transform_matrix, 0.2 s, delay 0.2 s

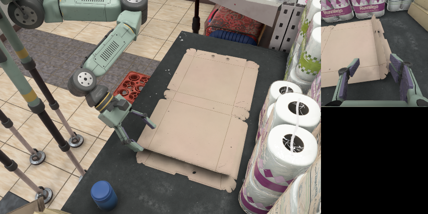R 419 -510 54, 47 -57 -67, -81 -59 -7, 78. Camera 319 -957 735, 22 60 -77, 91 -41 -6
matrix: 0.359 -0.806 0.471 0.419 -0.574 -0.589 -0.569 -0.510 0.736 -0.066 -0.674 0.054; gripper: 0.078

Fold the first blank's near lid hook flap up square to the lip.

matrix: 0.399 -0.864 0.306 0.415 -0.571 -0.496 -0.655 -0.481 0.718 0.087 -0.691 0.036; gripper: 0.104
